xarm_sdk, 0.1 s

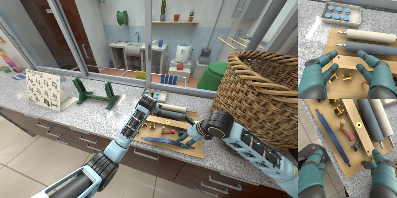R 412 -203 159, 38 14 -91, 73 -66 20, 112, tips 19 -66 131, 19 66 131, -19 66 131, -19 -66 131. L 608 -38 142, 59 -15 -79, -18 -98 5, 45, tips 19 31 131, 19 -31 131, -19 -31 131, -19 31 131. Base. Camera 139 -3 630, 76 -1 -65, -2 -100 0
right.set_servo_cartesian([412.5, -202.9, 158.5, 167.4, -20.8, 52.4])
right.set_gripper_position(850)
right.move_thumb(18.6, -66.0, 131.1)
right.move_index(18.6, 65.9, 131.1)
right.move_middle(-18.6, 66.0, 131.1)
right.move_ring(-18.6, -65.9, 131.1)
left.set_servo_cartesian([607.7, -38.2, 142.2, 176.4, -37.6, -8.3])
left.set_gripper_position(346)
left.move_thumb(18.6, 31.0, 131.2)
left.move_index(18.6, -30.6, 131.3)
left.move_middle(-18.6, -30.7, 131.3)
left.move_ring(-18.6, 31.2, 131.0)
base.move(0.0, 0.0, 0.0)

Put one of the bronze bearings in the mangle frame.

right.set_servo_cartesian([412.6, -202.9, 158.5, 167.4, -20.8, 52.4])
right.move_thumb(18.6, -65.8, 131.2)
right.move_index(18.6, 65.7, 131.2)
right.move_middle(-18.6, 65.7, 131.2)
right.move_ring(-18.6, -65.7, 131.2)
left.set_servo_cartesian([595.7, -56.1, 142.8, 175.1, -35.1, -7.2])
left.move_thumb(18.6, 30.4, 130.4)
left.move_index(18.6, -30.2, 130.9)
left.move_middle(-18.6, -30.2, 130.9)
left.move_ring(-18.6, 31.6, 131.3)
